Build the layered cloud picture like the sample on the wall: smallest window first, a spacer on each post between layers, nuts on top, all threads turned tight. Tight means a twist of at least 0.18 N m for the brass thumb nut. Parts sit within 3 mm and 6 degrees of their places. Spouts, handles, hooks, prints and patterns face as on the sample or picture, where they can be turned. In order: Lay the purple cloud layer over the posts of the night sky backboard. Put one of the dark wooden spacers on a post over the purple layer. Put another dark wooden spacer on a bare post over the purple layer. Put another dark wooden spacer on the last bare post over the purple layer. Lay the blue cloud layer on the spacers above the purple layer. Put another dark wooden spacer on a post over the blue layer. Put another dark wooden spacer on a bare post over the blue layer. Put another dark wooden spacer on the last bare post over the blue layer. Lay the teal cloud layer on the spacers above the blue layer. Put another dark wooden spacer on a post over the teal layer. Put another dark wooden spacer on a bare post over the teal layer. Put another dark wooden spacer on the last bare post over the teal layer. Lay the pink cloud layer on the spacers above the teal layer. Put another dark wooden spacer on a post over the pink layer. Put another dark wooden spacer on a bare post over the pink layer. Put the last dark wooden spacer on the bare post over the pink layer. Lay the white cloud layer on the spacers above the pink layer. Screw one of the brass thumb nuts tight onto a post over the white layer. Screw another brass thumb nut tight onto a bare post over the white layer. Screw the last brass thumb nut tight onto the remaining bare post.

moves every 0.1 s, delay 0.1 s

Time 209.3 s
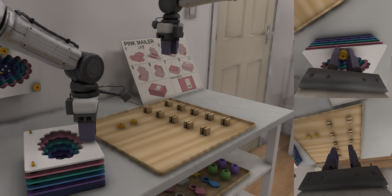C517 R524538528499600500574501568030e592467490 L464576421500600500491500400023e416483374

L500500500500557500500
L500500500500556500500
L500500499500557500500
L500500499500557500500
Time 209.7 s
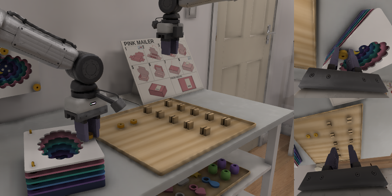C517 R524538528499600500574501568030e592467490 L464576421500600500428500431023e410483382

L499500499500556500500e485500525
L499500499500556500500e493500512
L499500499500553500500e498500503
L499500499500548500500
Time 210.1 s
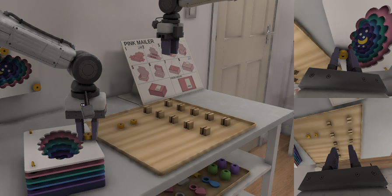C517 R524538528499600500574500568030e592467490 L464576421500600500400500504024e404483391

L499500499500540500500
L499500500500531500500
L499500500500518501500
hold
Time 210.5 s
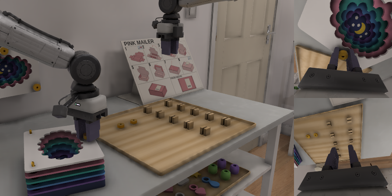C517 R524538528499600500574501568030e592467490 L464576421501600500418500558025e401483397

L500500501500502500500
hold
hold
hold
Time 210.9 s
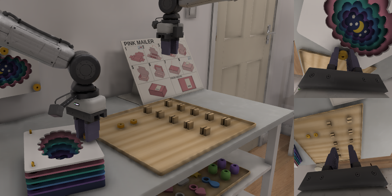C517 R524538528499600500574501568030e592467490 L464576421500600500422500563025e401484398

hold
hold
hold
hold
L500500502
hold
hold
L500500502500500500511
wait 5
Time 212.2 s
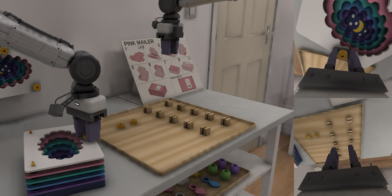C517 R524538528499600500574501568030e592467490 L464576422500600500422500563035e401484398

hold
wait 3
L500500499
L500500498
hold
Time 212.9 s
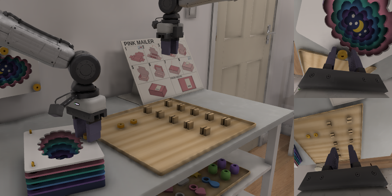C517 R524538528499600500574501568030e592467490 L464576421500600500422500563036e400484398

hold
hold
L500500500500500500465
hold
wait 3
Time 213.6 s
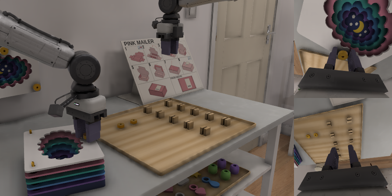C517 R524538528499600500574501568030e592467490 L464576421500600500422500563028e401484398

hold
hold
hold
L500500500500511500500
L500500500500522500500
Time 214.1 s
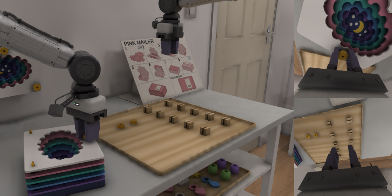C517 R524538528499600500574501568030e592467490 L464576421500600500423500563025e401484398

L500500500500527500500e495500518
L500500500500525500500
L500500500500516500500
hold
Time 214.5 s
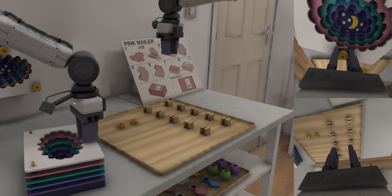C517 R524538528499600500574501568030e592467490 L464576421500600500449500586025e399484405

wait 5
L500500500500500500511
hold
hold
hold
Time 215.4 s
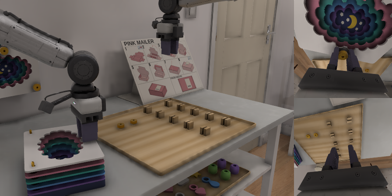C517 R524538528499600500574501568030e592467490 L464576421500600500451500587025e398484406

hold
hold
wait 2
L500500500500492500500
L500500500500482500500
